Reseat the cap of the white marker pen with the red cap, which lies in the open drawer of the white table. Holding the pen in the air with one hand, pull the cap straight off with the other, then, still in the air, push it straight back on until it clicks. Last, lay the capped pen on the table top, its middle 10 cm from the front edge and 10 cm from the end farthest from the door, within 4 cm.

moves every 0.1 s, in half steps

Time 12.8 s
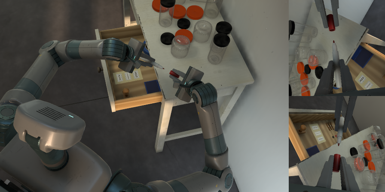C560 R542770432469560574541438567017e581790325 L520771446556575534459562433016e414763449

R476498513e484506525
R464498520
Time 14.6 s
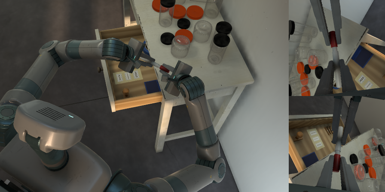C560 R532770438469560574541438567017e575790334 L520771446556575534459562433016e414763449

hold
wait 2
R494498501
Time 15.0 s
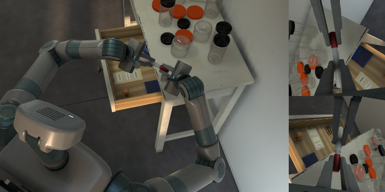C560 R532770438469560574541438567017e575791334 L520771446556575535459562433016e414763449

R487498503
R484496506500498500500 L501498496
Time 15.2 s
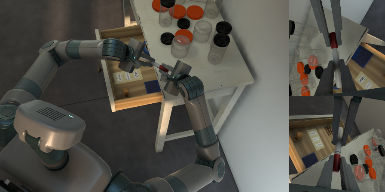C560 R531770439469560574541438567017e575791335 L520771446556575535459562433016e414763449

R482496506501498502500 L503498495499502498500
R484496506 L508498494
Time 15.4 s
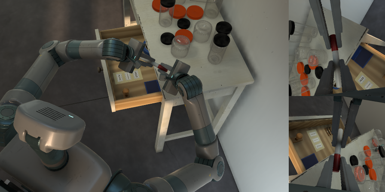C560 R530770439469560574541438567017e574790336 L520771446556575535459562433016e414764449

R482496506501496504500 L511498490
R480496507 L513498487497504495500
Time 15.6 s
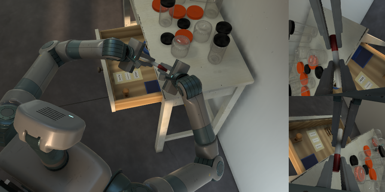C560 R530770440469560574541439567017e574790336 L520771446556575535459562433016e414764449

R478496507503494505500 L516498485
R476496506
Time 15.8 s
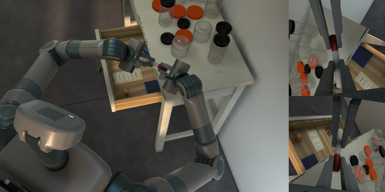C560 R530770440469560573541439568017e574790336 L520771446556575535459562432016e414764449

L516498485
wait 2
R483498504503496503500 L511498488499504498500
R489498502502498500500 L506498491
R494498499 L502498492500502500500
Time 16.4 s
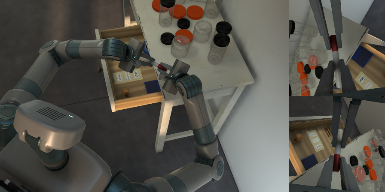C560 R530770440469560574541439567017e574790336 L520771446556575534459562433016e414763449

R497498497500500498500 L499498496
R499498496 L497498497500500500500
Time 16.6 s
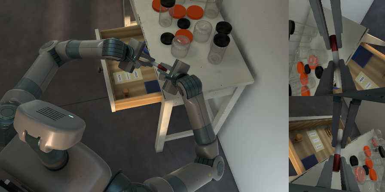C560 R530770440469560574541439567017e574790336 L520771446556575535459562433016e414763449

R501498496
L496498499
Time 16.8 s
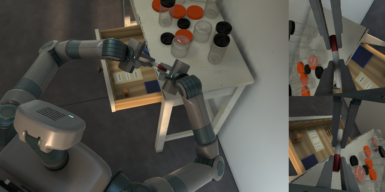C560 R530770439469560574541438567017e574790336 L520771446557575534459562433016e414764449

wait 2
R500498498 L498498500
R498498500 L499498498500500500529
hold
L499498498
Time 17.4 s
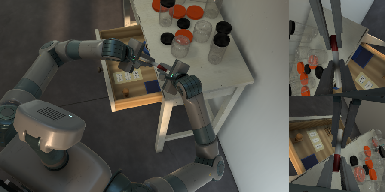C560 R530770440469560574541438567017e574790336 L520771446557575535459562433016e414764449

hold
hold
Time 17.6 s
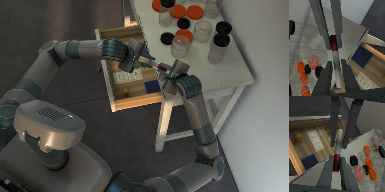C560 R530770440469560574541438567017e574790336 L520771446557575534459562433039e414764449

hold
L497494497500500500510
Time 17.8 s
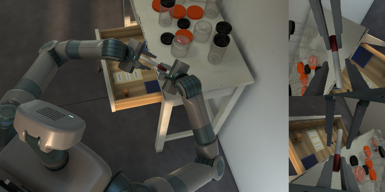C560 R530770440469560574541438567017e574790336 L520771446557575534459562433054e414764449

L488480489
R502498499500500502500e493504502 L471464483500500500523
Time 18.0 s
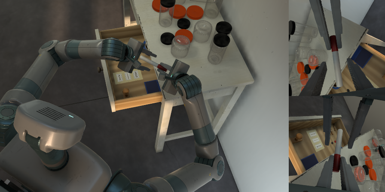C560 R530770440469560574541438567017e574790336 L519769445557575534459562433069e414763449

R523504499492504506500 L445452491
R547512503487508511500 L419452505500500500522
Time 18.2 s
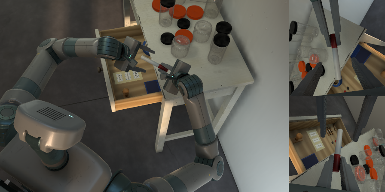C560 R531771440469561573543440568017e574790336 L514765445557575534459562433092e412761450

R573520505479514518500 L399464527
R591526508472518522500 L389476543500500502519
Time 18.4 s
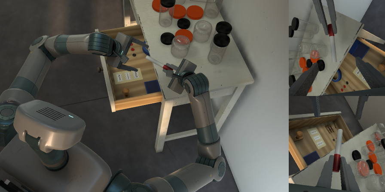C560 R538773440468564570548447570017e575789335 L506763447557575534459562433114e405759451

R597528509469520525500 L389486551e379496498
R593530508467520527500 L395490553500500502509
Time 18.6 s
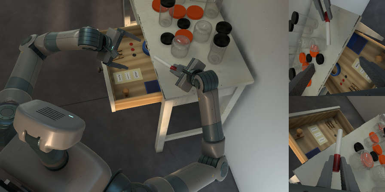C560 R546775441467568566556458571017e577787335 L497762452556575534459562433127e395758451

R583532508469520527500 L413492545500500500500
R573536505469520527500 L432494535
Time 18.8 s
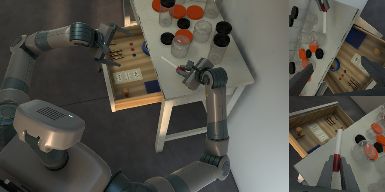C560 R553778442465571561563469571017e579785335 L489761456557575534459561433128e386758451

R566552510469520525500e498488516 L458496519
R558572514469520525500e489498518
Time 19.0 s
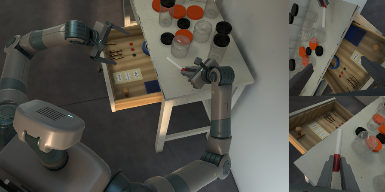C560 R558782443462573557569481570017e579784336 L486761457557575534459562433128e380758450

R533588518470520524500
R508594516473518520500
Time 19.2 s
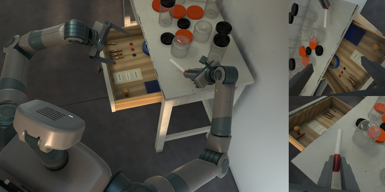C560 R561790445460575552573492567017e578784338 L486761458557575534459562433128e379758450

R495584511480512514500
R493568504
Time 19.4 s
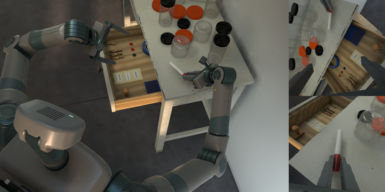C560 R560797446459576549576499565017e576786339 L486761458556575534459561433128e379758450

R496542501
R499520498
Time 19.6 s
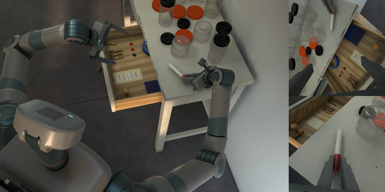C560 R560801446458577549576500565017e575787338 L486761458556575534459562433128e379758450

hold
hold
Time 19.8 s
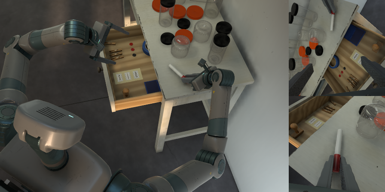C560 R560801446458577549576500565017e575788338 L486761458556575534459562433128e379758450

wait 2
R500500498
R500504498
R500506498
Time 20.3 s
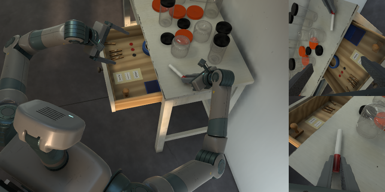C560 R560802446458577549576500565017e575788338 L486761458556575534459562433128e379758450

R499506498
R499506498
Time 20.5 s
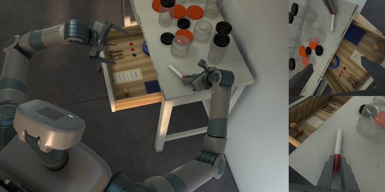C560 R560802446458577549576500565017e575788337 L486761458556575534459561433128e379758450

R499506498
R500506500
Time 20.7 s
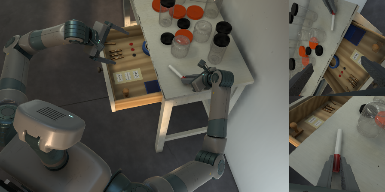C560 R560803446458576549576500565017e575789337 L486761458556575534459562433128e379758450

R500506498
R500498498500500500500
hold
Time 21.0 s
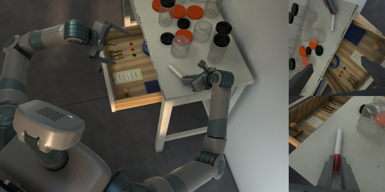C560 R560803446458576549576500565017e575789337 L486761458557575534459562433128e379758450

hold
hold
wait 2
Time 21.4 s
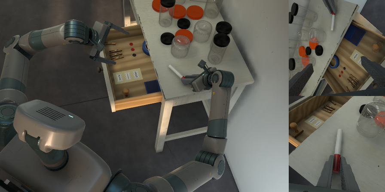C560 R560803446458576549576500565017e575789337 L486761458556575534459561433128e379758450

R499498498500500500519
hold
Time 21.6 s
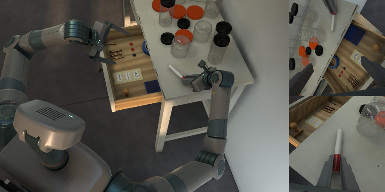C560 R560803446458576549576500565031e575789337 L486761458556575534459561433128e379758450

hold
hold
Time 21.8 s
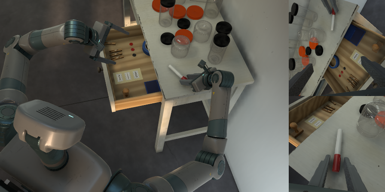C560 R560803446458576549576500565036e575789337 L486761458556575534459561433128e379758450

R500494498500500500514
R503476497
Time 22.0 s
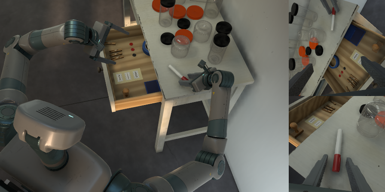C560 R560803446458576549576500565050e575789337 L486761458556575534459562433128e379758450

R506454491500500500525
R518424478
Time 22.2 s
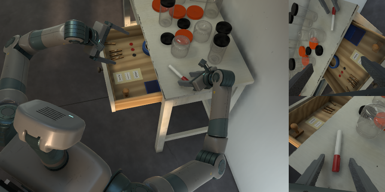C560 R561800445458576549576500565075e576787337 L486761458556575534459561433128e379758450

R530404462500500498525
R546392445e542454489
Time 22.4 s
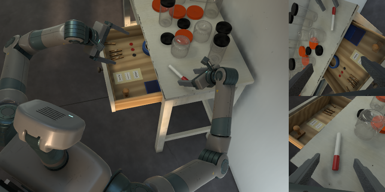C560 R562795444458576549576500565089e578784337 L486761458556575534459561433128e379758450

R556396431500500500528
R562406424e557448460
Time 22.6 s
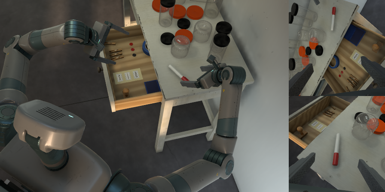C560 R566786439459576550576499564114e582780335 L486761458556575534459562433128e379758450

R559424428e559446451
R541450448
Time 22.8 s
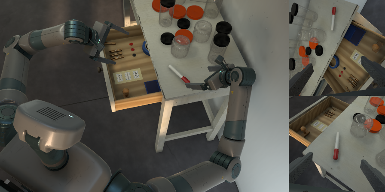C560 R572777432459576550577499564128e587776331 L486761458557575534459562433128e379758450

R519474472
hold
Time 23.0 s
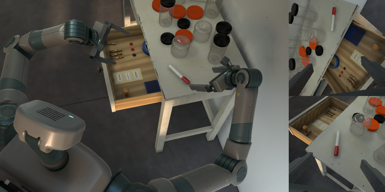C560 R575775429458576550576500564128e590774328 L486761457556575534459562433128e379757450

R500496498
hold
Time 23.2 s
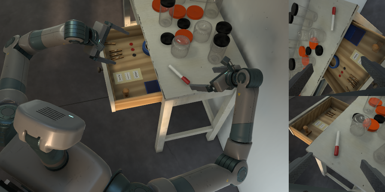C560 R575774429458576549576500565128e590774328 L486761458556575534459561433128e379757450

hold
hold
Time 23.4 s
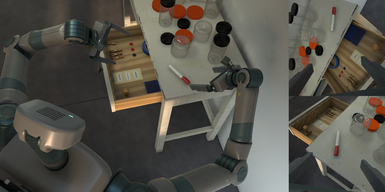C560 R575774429458576549576500565128e590773328 L486761458556575534459561433128e379757450

hold
hold
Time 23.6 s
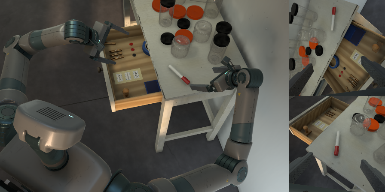C560 R575774429458576549576500565128e590773328 L486761458556575534459561433128e379757450

hold
hold
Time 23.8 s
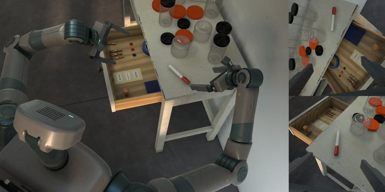C560 R575774429458576549576500565128e590773328 L486761458556575534459561433128e379757450

hold
hold
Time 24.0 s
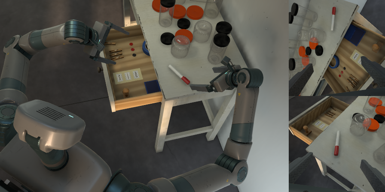C560 R575774429458576549576500565128e590773328 L486761458556575534459562433128e379757450

done
